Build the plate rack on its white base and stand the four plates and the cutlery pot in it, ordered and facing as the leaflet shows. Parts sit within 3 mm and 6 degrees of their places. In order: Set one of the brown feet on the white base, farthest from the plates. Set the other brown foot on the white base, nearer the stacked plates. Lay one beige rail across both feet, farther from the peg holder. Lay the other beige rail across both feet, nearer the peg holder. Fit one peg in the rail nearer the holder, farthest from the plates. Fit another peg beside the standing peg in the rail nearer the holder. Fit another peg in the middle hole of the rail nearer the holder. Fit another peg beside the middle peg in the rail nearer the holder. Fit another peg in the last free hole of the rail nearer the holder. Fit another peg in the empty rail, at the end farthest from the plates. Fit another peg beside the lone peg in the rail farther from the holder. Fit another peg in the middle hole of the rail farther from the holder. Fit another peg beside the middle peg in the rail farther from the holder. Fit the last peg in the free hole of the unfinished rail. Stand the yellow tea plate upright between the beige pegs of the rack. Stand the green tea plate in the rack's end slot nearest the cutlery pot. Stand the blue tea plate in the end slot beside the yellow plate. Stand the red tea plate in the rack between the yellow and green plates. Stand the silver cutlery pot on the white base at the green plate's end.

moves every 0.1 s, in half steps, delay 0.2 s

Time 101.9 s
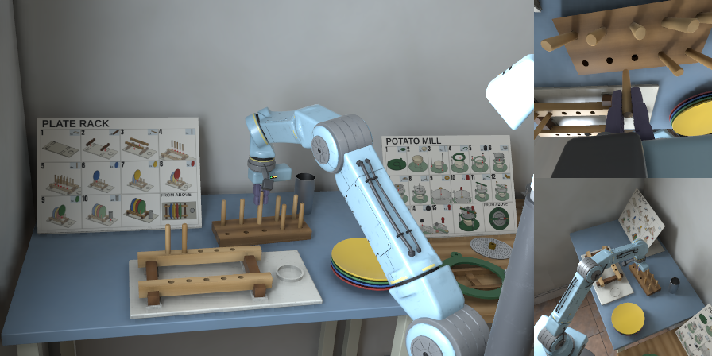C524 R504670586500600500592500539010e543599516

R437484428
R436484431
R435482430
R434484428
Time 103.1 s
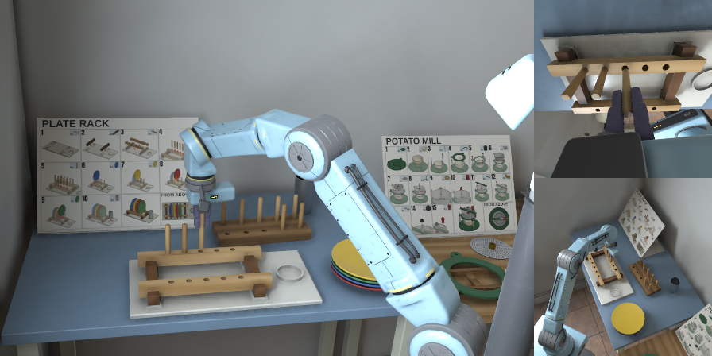C524 R474670551500600500592500539010e531595497

hold
R498504501
R498510501
R498512501
R499512503
R499512503
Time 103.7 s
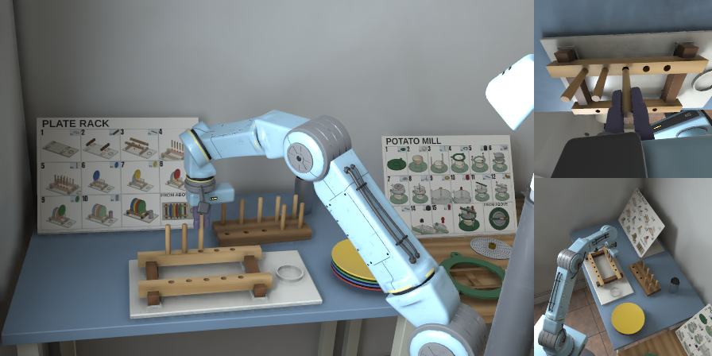C524 R474671551500600500592500539010e530596498

R500512500
R500510500
R500510500
R502510499
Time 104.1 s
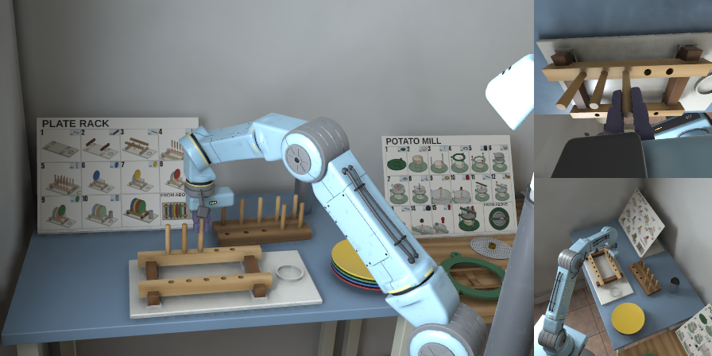C524 R473674552500600500592500539010e530597498

R503510498
R503510498
R503510498
hold
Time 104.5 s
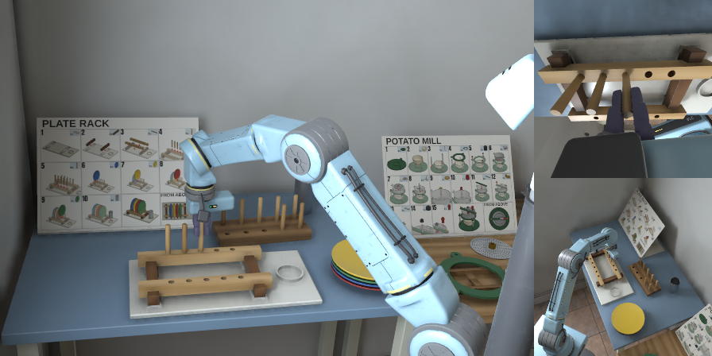C524 R474676551500600500592500540010e530597498

hold
R500500500500500500500
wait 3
R500500500500500500515
R500500500500500500510
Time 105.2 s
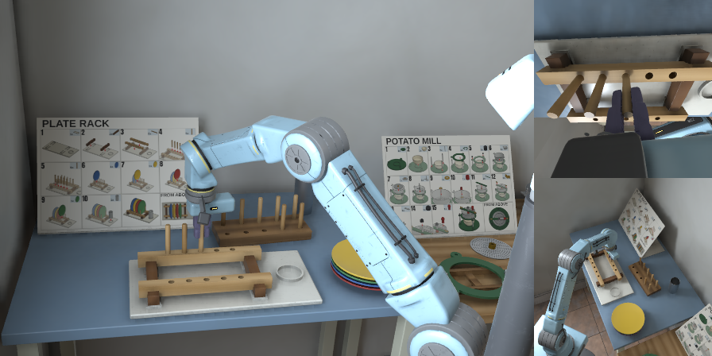C524 R474676551499600501592501540010e530597498

hold
hold
hold
R500486500
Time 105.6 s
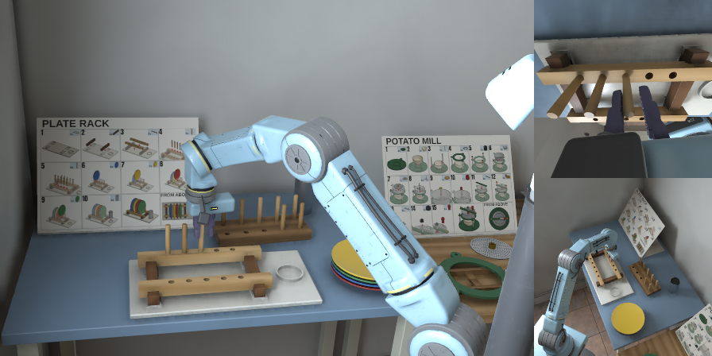C524 R474677551499600501592501540020e530597498

R499466498499500498500
R499442503
R502422515501500502503
R510438543507500503500
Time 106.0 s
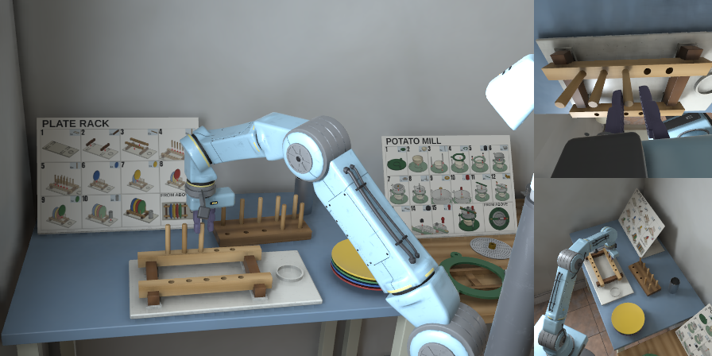C524 R474667552500600500592500540020e531595497

R515472578510500505500
R516502598512500504500
R520510605513502506500
R521510602513502506500
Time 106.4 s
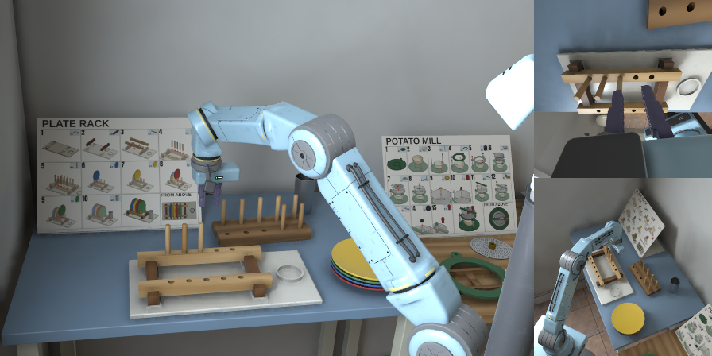C524 R476661567497600507592500540023e533598504

R521512602515500505500
R517518600515500505500
R515526589513500506500
R513536567510500505500
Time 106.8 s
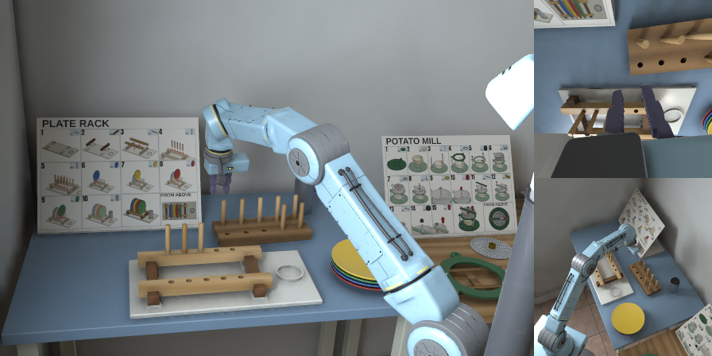C524 R481665591492598518592500539023e533607515

R507542534
R500532512
hold
hold
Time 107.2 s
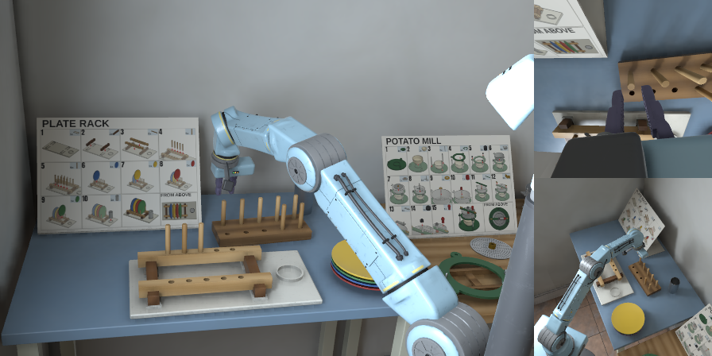C524 R482672598490597521592501539023e534613521

hold
R500504500
R502516499
R502528499502500499500
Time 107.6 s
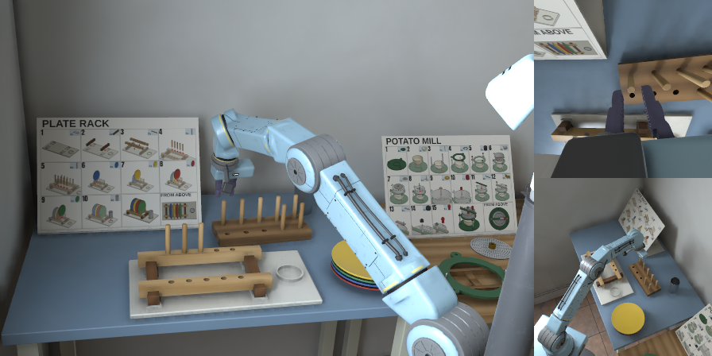C524 R482672599490597521592500539023e534613521

R503540501
R506546501
R506542501
R504528502
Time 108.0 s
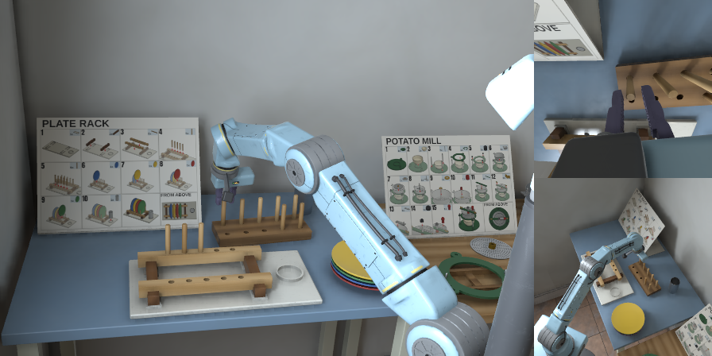C524 R483682599491597522592500539023e533614521

R503514501
hold
hold
R500500500500500500476
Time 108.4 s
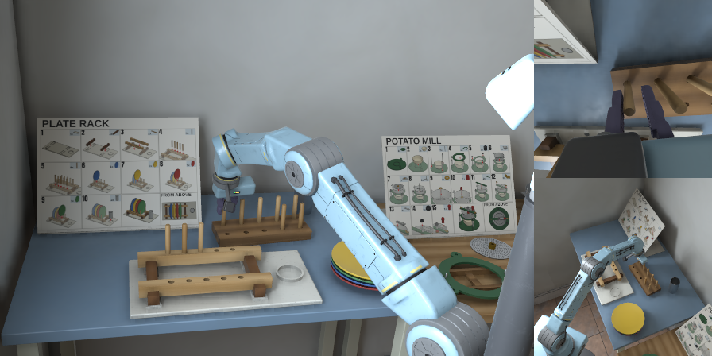C524 R483684599491597522592500539023e533614522

hold
hold
hold
hold
